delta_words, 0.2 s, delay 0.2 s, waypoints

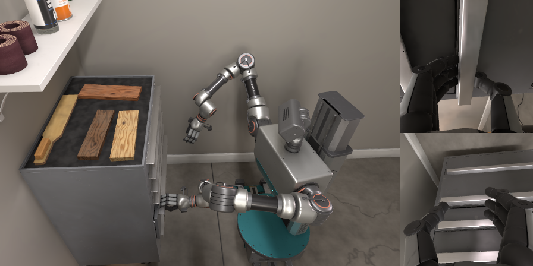R -46 1127 1231, -50 87 -3, 6 0 -100, 66, tips 0 -42 145, 23 40 146, 0 41 146, -23 40 146. L -168 1229 809, -99 15 -6, 15 99 1, 12, tips 0 9 142, 23 -20 145, 0 -20 145, -23 -20 145. Base. Camera 1770, 2 67 74, 100 -2 0

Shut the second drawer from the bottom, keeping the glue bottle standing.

R right 0 open 1t500500500i500500500m500500500r500500500 L left 15 up 1 tipright 2 close 12t500482490i500508498m500507498r500508498 B500500500
